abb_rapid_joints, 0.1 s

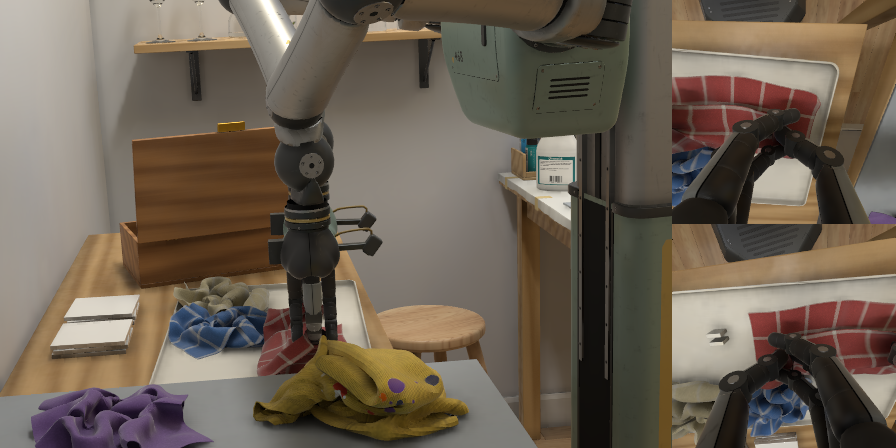R joints 100 9 -122 116 -58 -5 113, 384 -18 63, 2 2 -100, 17 99 2, 0, tips 0 -4 143, 23 -8 143, 0 12 149, -23 -8 143. L joints 101 28 -126 119 -58 -5 76, 413 135 62, -1 -2 -100, 18 98 -2, 0, tips 0 -2 142, 23 8 143, 0 -18 147, -23 2 143. Torso joints 716. Base. Camera 666 1471 511, -21 -95 -22, -97 22 -5
T_ROB_R: MoveAbsJ [99.6,8.6,-121.5,115.7,-58.0,-5.2,113.1], vmax, fine, tool0;
T_ROB_R: g_MoveTo 0.0;
T_ROB_R: Set_thumb [0.0,-4.1,143.2];
T_ROB_R: Set_index [23.0,-7.6,142.7];
T_ROB_R: Set_middle [0.0,12.1,148.7];
T_ROB_R: Set_ring [-23.0,-7.9,142.7];
T_ROB_L: MoveAbsJ [101.0,28.2,-125.9,119.0,-57.6,-5.2,76.0], vmax, fine, tool0;
T_ROB_L: g_MoveTo 0.0;
T_ROB_L: Set_thumb [0.0,-1.7,141.9];
T_ROB_L: Set_index [23.0,7.9,143.0];
T_ROB_L: Set_middle [0.0,-18.5,146.9];
T_ROB_L: Set_ring [-23.0,2.4,142.9];
Set_torso [715.9];
Set_base [0.0,0.0,0.0];

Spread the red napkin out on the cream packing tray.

T_ROB_R: MoveAbsJ [98.3,7.8,-122.0,116.2,-57.8,-6.9,114.3], vmax, fine, tool0;
T_ROB_R: Set_thumb [0.0,7.1,136.8];
T_ROB_R: Set_index [23.0,-7.9,142.5];
T_ROB_R: Set_middle [0.0,-3.7,143.1];
T_ROB_R: Set_ring [-23.0,-7.8,142.5];
T_ROB_L: MoveAbsJ [98.2,29.5,-124.2,119.9,-59.1,-7.7,75.9], vmax, fine, tool0;
T_ROB_L: Set_thumb [0.0,-9.1,137.1];
T_ROB_L: Set_index [23.0,8.2,142.9];
T_ROB_L: Set_middle [0.0,-8.6,144.3];
T_ROB_L: Set_ring [-23.0,1.9,143.2];
Set_torso [716.8];
